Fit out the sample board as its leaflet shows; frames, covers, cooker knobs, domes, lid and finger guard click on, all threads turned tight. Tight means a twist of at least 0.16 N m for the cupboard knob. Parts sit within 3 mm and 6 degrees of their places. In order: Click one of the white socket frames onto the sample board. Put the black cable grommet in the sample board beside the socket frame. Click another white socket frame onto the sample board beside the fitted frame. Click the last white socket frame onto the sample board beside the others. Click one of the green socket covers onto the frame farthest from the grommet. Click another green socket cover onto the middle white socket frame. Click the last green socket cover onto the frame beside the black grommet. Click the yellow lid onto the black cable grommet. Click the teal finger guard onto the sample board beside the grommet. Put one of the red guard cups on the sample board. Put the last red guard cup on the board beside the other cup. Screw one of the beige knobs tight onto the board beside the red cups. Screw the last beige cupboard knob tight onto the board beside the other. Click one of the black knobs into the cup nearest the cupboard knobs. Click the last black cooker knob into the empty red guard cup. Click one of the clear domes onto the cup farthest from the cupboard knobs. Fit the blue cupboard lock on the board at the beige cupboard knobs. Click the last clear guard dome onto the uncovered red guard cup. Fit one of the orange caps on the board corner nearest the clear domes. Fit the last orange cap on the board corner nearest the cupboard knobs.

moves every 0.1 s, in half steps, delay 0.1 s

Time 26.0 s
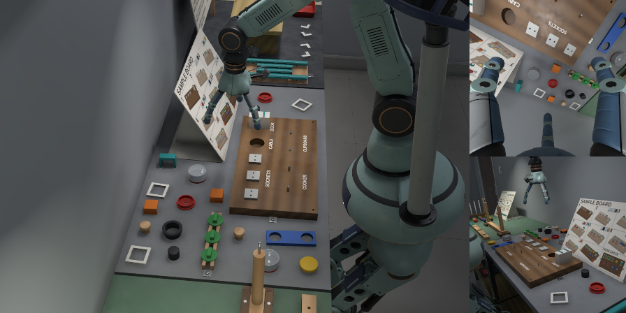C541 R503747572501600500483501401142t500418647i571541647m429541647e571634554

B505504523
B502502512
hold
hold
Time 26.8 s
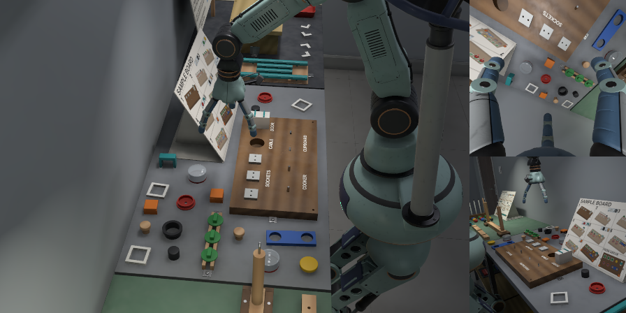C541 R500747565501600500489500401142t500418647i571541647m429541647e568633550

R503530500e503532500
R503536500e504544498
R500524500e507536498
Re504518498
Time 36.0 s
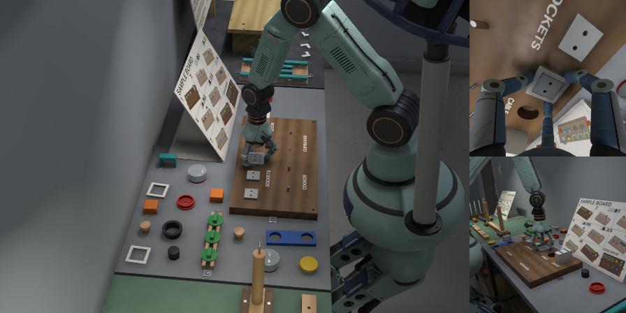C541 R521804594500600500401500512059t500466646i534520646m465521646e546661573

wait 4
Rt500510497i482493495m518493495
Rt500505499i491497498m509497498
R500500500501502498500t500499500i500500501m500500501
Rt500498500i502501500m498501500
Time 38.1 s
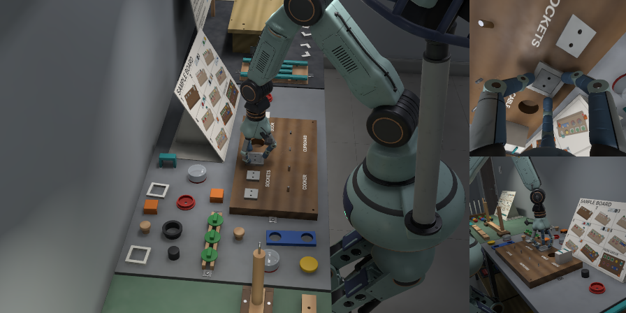C541 R520801595501600500401501512050t500468646i529517647m471517647e548659572

Rt500504500i494497499m506497499
Rt500508498i490494497m510494497
Rt500501500i498499500m502499500
Rt500505499i493496498m506496498
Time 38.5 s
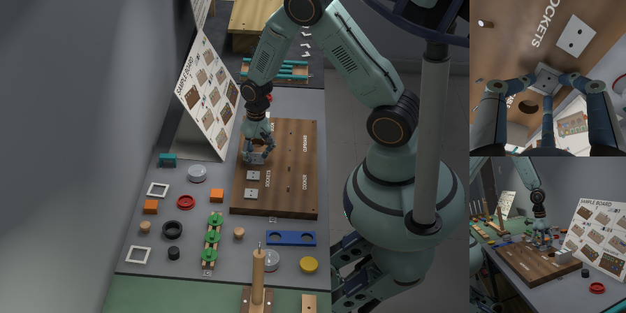C541 R520801595501600500401501512038t500472646i523513645m477514645e548659572

Rt500497501i505503502m496502502
R500504500t500497501m496502502
R500510500
R500514500t500499501
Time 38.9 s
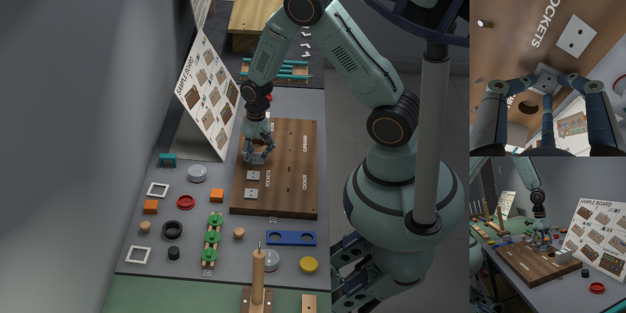C541 R520801595501600500401501512037t500472646i523513646m477513646e548659572

R500516500
R500518500i501501501m498502501
R500520500
Ri501502502m497503502
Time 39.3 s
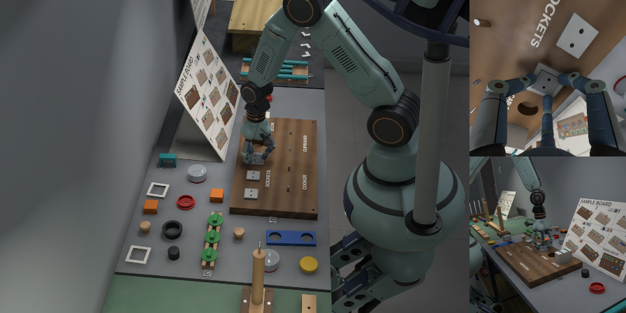C541 R520802595501600500401501512040t500470647i524513645m476513645e547660572

R500516500i502502503
R500506500i502503503
R500494500
R500494500m497503502
R500496500m499501501
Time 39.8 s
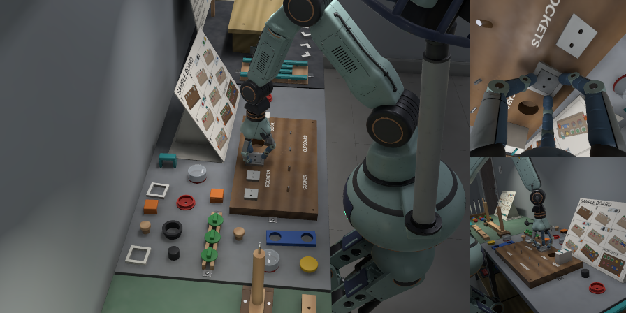C541 R520801595501600500401501512043t500471647i525515648m474515647e548660572

Ri500499499m501499500
Ri499499499m501499499
R498498499t500495500i504501499m497501499
R495482494t500483500i514508500m486508500
R486466482500498500500t500482500i516509500m484509500
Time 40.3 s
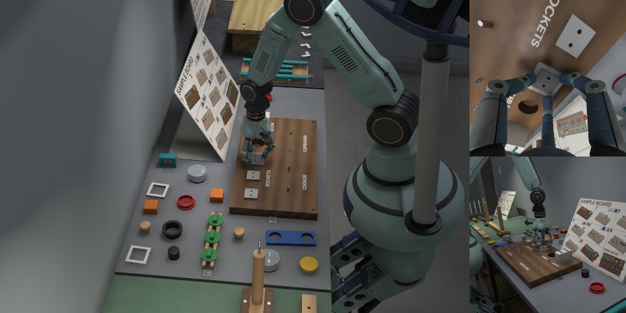C541 R520801594501600500401501512047t500468647i527516647m473516647e548659572

R462464454500496500500
R435472426500494500500m494503499
R419484409500492500500
R418494403499490502500
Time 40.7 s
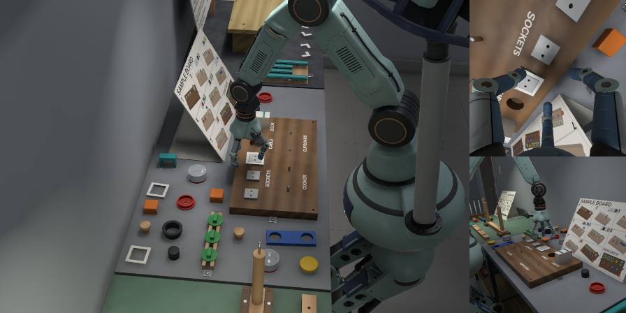C541 R510794583501600501400501509079t500453647i541524647m459524647e549656564

R418498403499488502500
R417500405499488502500
R416502402497490500500
R418500403497488500500
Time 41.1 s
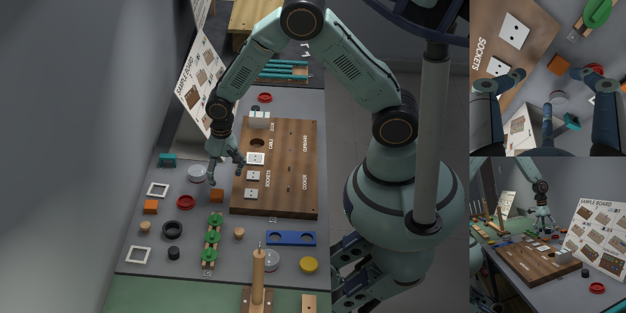C541 R492793562501600501400501500080t500452647i542524647m458524646e542659554

R418500403499488502500
R419500404499490502500
R418504403499490502500
R420508407499490502500
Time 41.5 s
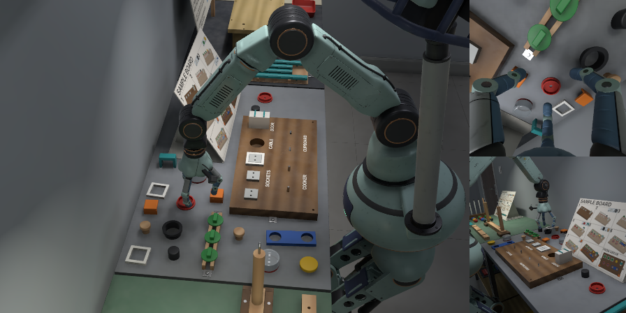C541 R474793541501600501400501492080t500452647i542524647m458524646e534667544

R429518419499492502500
R441528433499494502500
R466534459499496502500
R485532484
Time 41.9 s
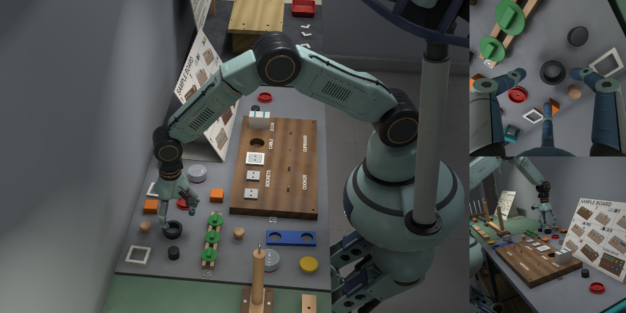C541 R460798524501600501401501487080t500452647i542524647m458524646e526678535

R497522498
R500512500
hold
hold
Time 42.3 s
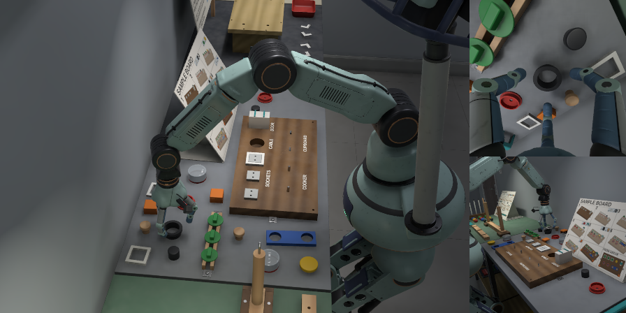C541 R459802523500600501401501486080t500452647i542524647m458524646e524683533

hold
R500518503t500505500i496498500m505498500
R499534504
R500536503500500497500t500505500i496497500m504498500
R500524500t500505500i496497500m504497500
